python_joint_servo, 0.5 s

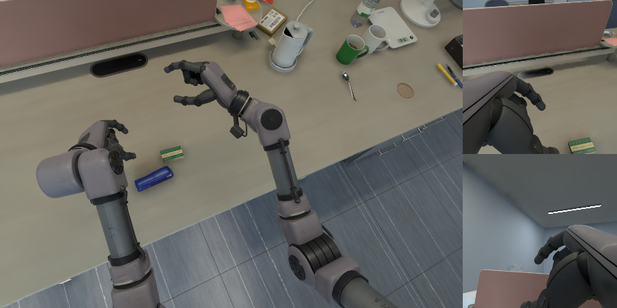R joints 34 -3 80 70 -42 -30, 722 -50 351, 44 80 -41, 66 2 75, 36, tips 15 11 125, 24 81 126, 5 44 74, -11 40 66, -27 37 60. L joints 35 -11 79 11 -75 22, 671 95 226, 0 -53 -85, -99 -10 6, 36, tips 15 -11 125, 24 -81 126, 5 -43 75, -11 -40 66, -27 -37 60. Torso joints 491. Base. Camera 331 74 929, 30 -28 -91, -37 -91 16
right.servo_j([0.599, -0.057, 1.400, 1.224, -0.738, -0.520])
right.gripper.move(0.036)
right.move_thumb(0.015, 0.011, 0.125)
right.move_index(0.024, 0.081, 0.126)
right.move_middle(0.005, 0.044, 0.074)
right.move_ring(-0.011, 0.040, 0.066)
right.move_little(-0.027, 0.037, 0.060)
left.servo_j([0.619, -0.189, 1.386, 0.190, -1.313, 0.378])
left.gripper.move(0.036)
left.move_thumb(0.015, -0.011, 0.125)
left.move_index(0.024, -0.081, 0.126)
left.move_middle(0.005, -0.043, 0.075)
left.move_ring(-0.011, -0.040, 0.066)
left.move_little(-0.027, -0.037, 0.060)
torso.move(0.491)
base.move(0.000, 0.000, 0.000)

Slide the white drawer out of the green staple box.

right.servo_j([0.627, -0.062, 1.329, 0.801, -1.003, 0.060])
right.move_thumb(0.014, 0.011, 0.125)
right.move_little(-0.027, 0.038, 0.060)
left.servo_j([0.660, -0.195, 1.284, 0.260, -1.242, 0.416])
left.move_index(0.023, -0.081, 0.126)
left.move_middle(0.005, -0.043, 0.074)
left.move_little(-0.027, -0.038, 0.059)
